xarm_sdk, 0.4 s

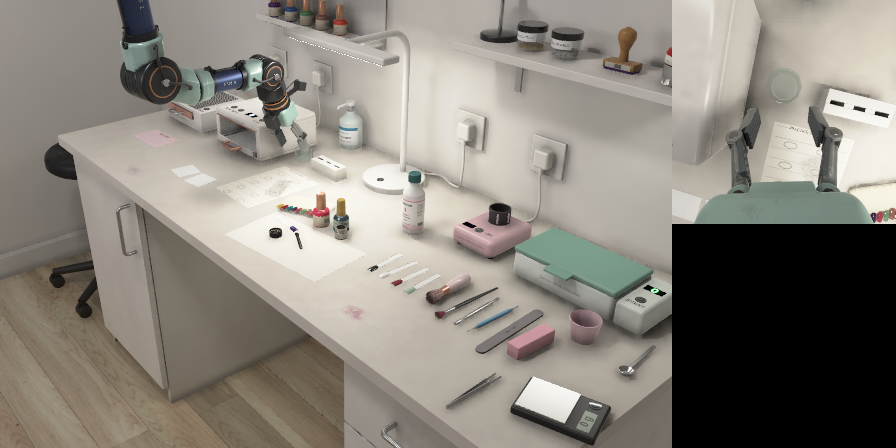R 419 58 811, 40 11 -91, 27 -96 0, 62. Base. Camera -623 -1391 1511, 56 69 -46, 77 -64 -1
arm.set_servo_cartesian([419.4, 58.1, 810.9, 179.9, -24.3, 15.4])
arm.set_gripper_position(549)
base.move(0.0, 0.0, 0.0)

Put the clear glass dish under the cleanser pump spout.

arm.set_servo_cartesian([452.1, 64.5, 784.6, 179.9, -26.0, 14.6])
base.move(-0.2, -0.1, 0.0)
